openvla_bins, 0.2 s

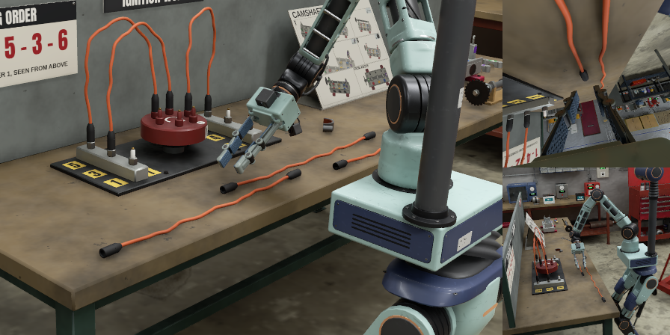R -36 -16 1749, -56 74 -38, 76 27 -59, 37. Base. Camera 659, 5 -94 -35

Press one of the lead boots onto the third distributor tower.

128 130 128 127 130 127 68 128 128 128
